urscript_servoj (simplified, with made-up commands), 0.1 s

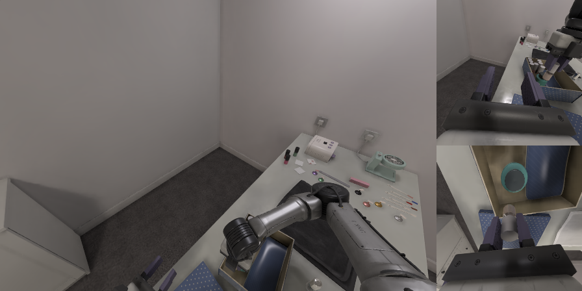R joints 53 52 -76 136 -116 95 148, 334 -198 158, 0 0 -100, -93 -36 0, 27. L joints 23 35 -54 114 97 -12 122, 438 1 190, 37 -93 1, -93 -37 -1, 50. Torso joints 425. Base. Camera 230 -51 768, 64 -46 -61, -58 -81 0
right: servoj([0.9326, 0.9146, -1.3225, 2.3711, -2.0282, 1.6511, 2.5895])
right: rq_move(182)
left: servoj([0.4024, 0.6051, -0.9473, 1.9817, 1.6880, -0.2181, 2.1337])
left: rq_move(119)
set_torso([0.425])
set_base([0.000, 0.000, 0.0000])

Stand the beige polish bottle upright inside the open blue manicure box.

right: servoj([0.8962, 0.9093, -1.3441, 2.3451, -2.0819, 1.6214, 2.5749])
right: rq_move(190)
